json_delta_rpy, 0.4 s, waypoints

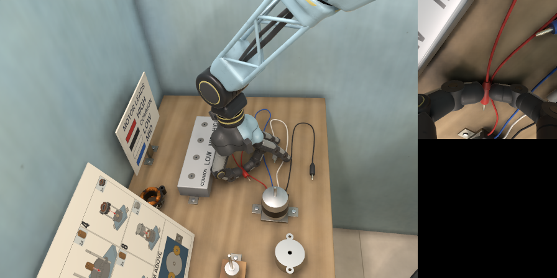R 799 125 3, -12 3 -99, -50 -86 3, 4, tips 0 -16 157, 30 122 159, 0 11 160, -30 110 168. Camera 522 577 725, 43 -52 -74, -85 -50 -13

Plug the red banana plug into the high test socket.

{"arm": {"position": {"x": 2.1, "y": 0.3, "z": 20.9}, "rotation": {"roll": 0.5, "pitch": -1.4, "yaw": 0.0}, "grip": 0.00, "thumb": {"thumb_x": 0.0, "thumb_y": 19.0, "thumb_z": -10.9}, "index": {"index_x": 0.0, "index_y": -9.9, "index_z": 7.5}, "middle": {"middle_x": 0.0, "middle_y": -30.1, "middle_z": -21.9}, "ring": {"ring_x": 0.0, "ring_y": -10.3, "ring_z": 6.6}}}
